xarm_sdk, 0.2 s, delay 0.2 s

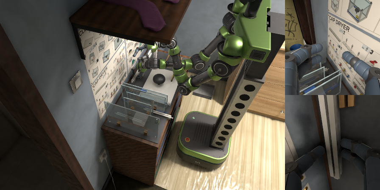R 704 34 835, 41 -1 -91, -91 2 -41, 29, tips 0 -23 146, 12 22 147, -12 22 147. L 597 247 1223, 51 81 -28, 84 -54 -3, 36, tips 0 27 145, 12 -26 146, -12 -26 146. Base. Camera 185 1222 2105, 23 -60 -76, -93 -36 0
right.set_servo_cartesian([703.9, 33.6, 834.5, -155.8, -0.2, -91.2])
right.set_gripper_position(193)
right.move_thumb(0.0, -23.4, 145.7)
right.move_index(11.5, 22.4, 146.6)
right.move_middle(-11.5, 22.4, 146.7)
left.set_servo_cartesian([597.1, 246.9, 1223.5, -173.5, -73.3, 51.2])
left.set_gripper_position(242)
left.move_thumb(0.0, 27.0, 145.4)
left.move_index(11.5, -26.0, 146.2)
left.move_middle(-11.5, -26.0, 146.2)
base.move(0.0, 0.0, 0.0)

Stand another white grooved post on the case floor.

right.set_servo_cartesian([704.1, 33.7, 834.4, -155.7, -0.1, -91.1])
right.set_gripper_position(118)
right.move_thumb(0.0, -17.4, 145.7)
right.move_index(11.5, 17.4, 146.6)
right.move_middle(-11.5, 17.4, 146.7)
left.set_servo_cartesian([597.1, 246.9, 1223.5, -173.4, -73.4, 51.2])
left.set_gripper_position(243)
left.move_index(11.5, -26.1, 146.1)
left.move_middle(-11.5, -26.1, 146.2)
base.move(0.1, -0.1, 0.0)
